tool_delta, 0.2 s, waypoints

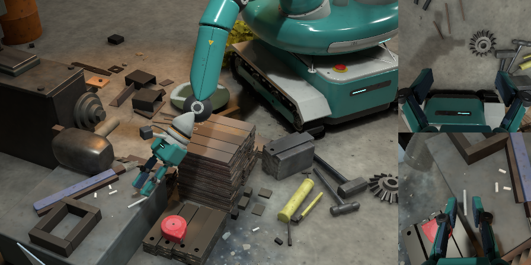R -157 762 810, -59 67 -45, -60 0 80, 25. L 613 644 956, 0 100 0, -92 0 -39, 96. Camera 929, -2 60 80, 100 3 0

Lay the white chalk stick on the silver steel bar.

R499500515500500500497
